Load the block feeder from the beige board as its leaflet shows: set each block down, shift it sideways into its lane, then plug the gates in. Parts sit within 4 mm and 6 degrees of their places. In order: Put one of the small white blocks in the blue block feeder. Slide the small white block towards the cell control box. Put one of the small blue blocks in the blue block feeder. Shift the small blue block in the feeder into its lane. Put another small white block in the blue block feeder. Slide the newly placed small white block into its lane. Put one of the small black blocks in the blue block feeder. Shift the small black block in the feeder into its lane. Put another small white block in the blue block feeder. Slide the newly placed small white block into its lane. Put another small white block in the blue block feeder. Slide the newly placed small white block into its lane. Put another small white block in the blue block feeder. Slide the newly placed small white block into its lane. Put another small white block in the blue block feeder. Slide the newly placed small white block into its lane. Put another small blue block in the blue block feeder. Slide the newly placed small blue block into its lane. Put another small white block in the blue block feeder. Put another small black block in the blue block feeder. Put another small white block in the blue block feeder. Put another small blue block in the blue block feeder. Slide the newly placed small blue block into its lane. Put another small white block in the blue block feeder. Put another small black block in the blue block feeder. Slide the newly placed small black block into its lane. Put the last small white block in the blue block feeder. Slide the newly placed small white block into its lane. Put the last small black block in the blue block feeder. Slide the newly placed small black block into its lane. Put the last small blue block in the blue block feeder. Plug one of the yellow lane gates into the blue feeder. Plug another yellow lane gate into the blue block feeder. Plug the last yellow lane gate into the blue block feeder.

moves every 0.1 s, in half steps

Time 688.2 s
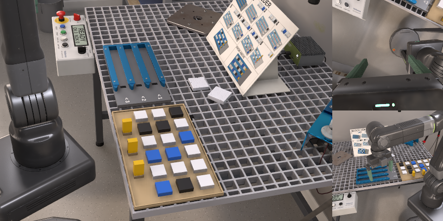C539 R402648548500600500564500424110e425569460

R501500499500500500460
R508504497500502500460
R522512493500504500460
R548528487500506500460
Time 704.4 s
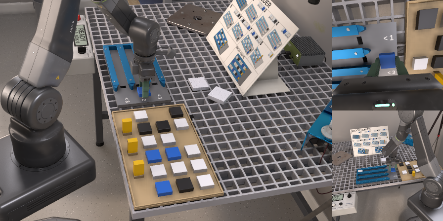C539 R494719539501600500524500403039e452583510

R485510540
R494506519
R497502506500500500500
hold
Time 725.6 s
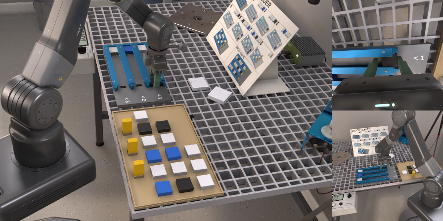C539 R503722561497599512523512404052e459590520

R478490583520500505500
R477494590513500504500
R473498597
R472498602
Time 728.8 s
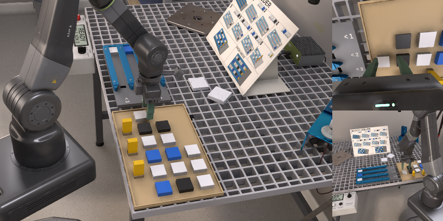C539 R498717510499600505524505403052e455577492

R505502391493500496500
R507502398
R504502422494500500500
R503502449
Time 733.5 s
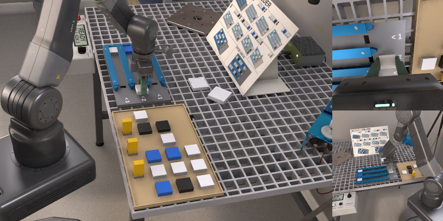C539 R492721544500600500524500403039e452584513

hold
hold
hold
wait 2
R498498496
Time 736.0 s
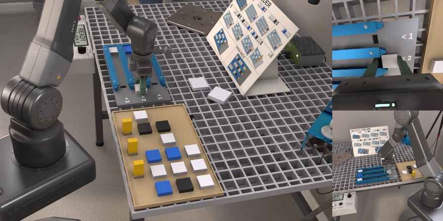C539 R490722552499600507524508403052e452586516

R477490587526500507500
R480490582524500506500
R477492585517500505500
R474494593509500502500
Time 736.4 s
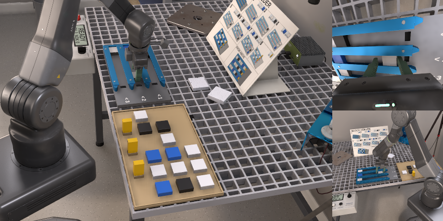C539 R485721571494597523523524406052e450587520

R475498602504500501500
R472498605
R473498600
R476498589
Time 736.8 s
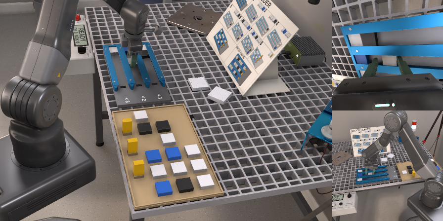C539 R480721593494597524523525406052e447593531

R483498563
R490498534
R498498514
hold
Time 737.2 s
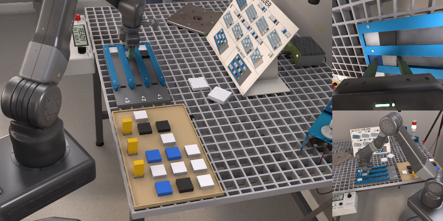C539 R477721603494597525523525406052e445596535

R499498499
hold
R500496497
R501486493499500499500
R503474481496500499500
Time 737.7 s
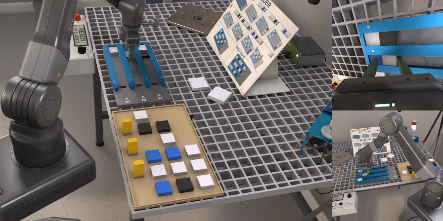C539 R477720603494597525523525406052e445596535

R512470454491500498500
R522474428491500498500
R527484408493500499500
R532496397493500499500
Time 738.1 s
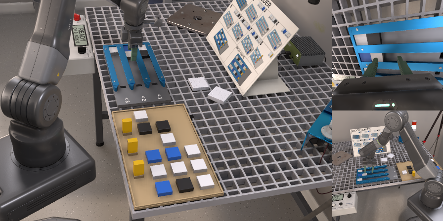C539 R481715589496598519523519405052e446590527

R533500392493500499500
R533502392494500497500
R532502394494500497500
R532502394493500499500
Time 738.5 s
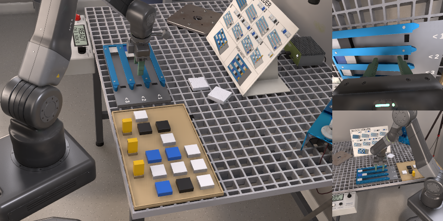C539 R488715569497599515523516404052e449585517

R532502391493500499500
R533502392494500497500
R532502394494500497500
R532502394494500497500
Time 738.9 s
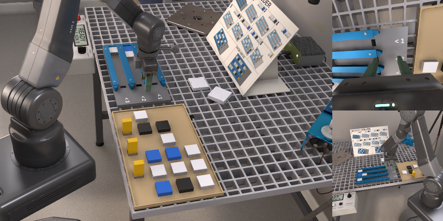C539 R496716543498599511524511403052e453582507

R532502394493500499500
R532502394493500499500
R532502394493500499500
R534502395494500497500
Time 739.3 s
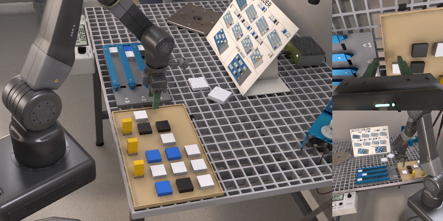C539 R503717520498600507524507403052e457580498

R534502395494500497500
R534502395494500497500
R532502397491500498500
R530502402
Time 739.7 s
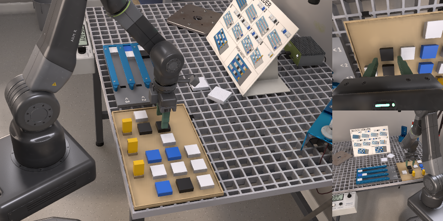C539 R510717498499600503524503403052e462580489

R524500427494500497500
R516500453
R506500478
hold
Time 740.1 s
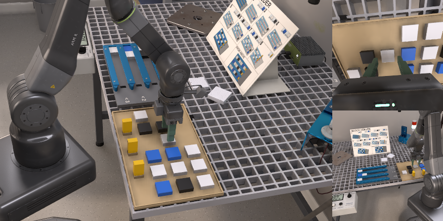C539 R514718486500600501524501403052e465580485

R500498500
hold
hold
hold
R499500501
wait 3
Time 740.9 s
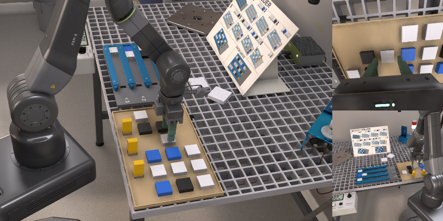C539 R514718486500600500524500403052e465580485

R497512500
R499524501
R500530500
R499528499
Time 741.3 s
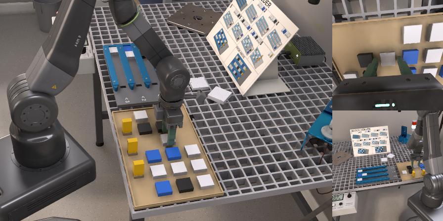C539 R514722487500600500524500403052e469582487

R497520500
R497510500
hold
hold
R499498499500502500460
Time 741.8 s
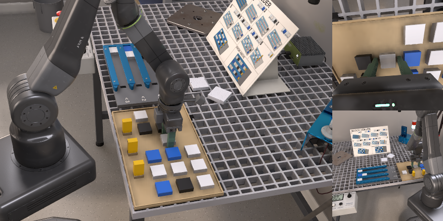C539 R514725487500600500524500403052e472584488

R499498499500502500460
R499500501500500500460
R499500501500500500460
R497500500500500500490
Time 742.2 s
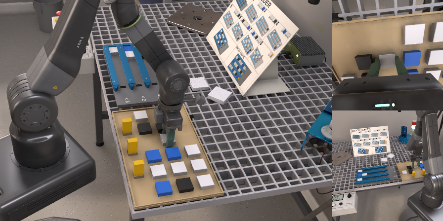C539 R514725487500600500523500403039e472584488

R499500499500500500490
R499496499500500500490
R497484500
R496472504
R487468518
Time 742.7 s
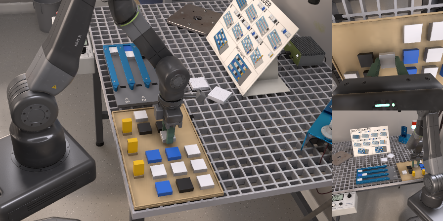C539 R513721487500600500523500403039e469582487

R473470535
R454482559
R443492578
R436498585
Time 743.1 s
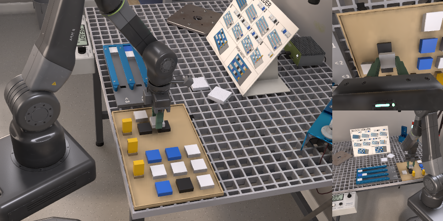C539 R504718501500600499523499403039e460579491

R436500585
R436500585
R437498586
R437498586
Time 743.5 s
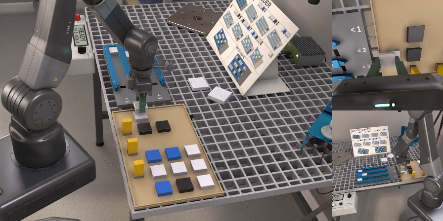C539 R490718520501600499523499403039e451578499

R439500585
R444506585
R454510583
R470512565
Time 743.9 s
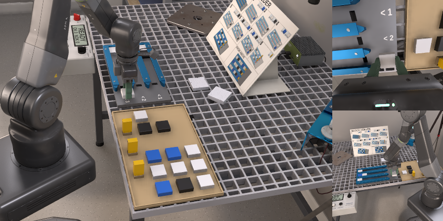C539 R479719537500600499523499403039e444579508

R483512542
R492506520
hold
hold
hold
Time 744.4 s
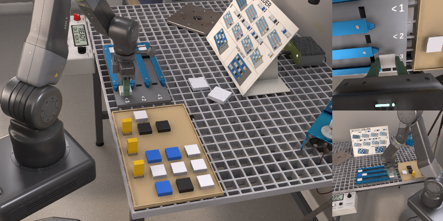C539 R478721541500600500523500403039e444581512

hold
hold
R501500496
hold
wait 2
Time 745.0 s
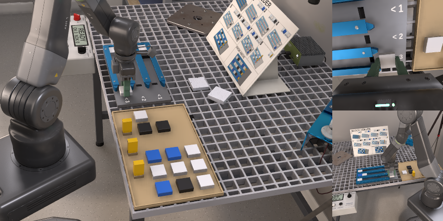C539 R478721541500600500523500403039e444581512

R500506500
R499512501
R497512500
R499506499500500500513
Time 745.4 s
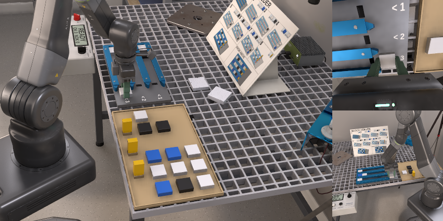C539 R478723541500600500523500403039e445582514

R500502497
hold
hold
hold
hold
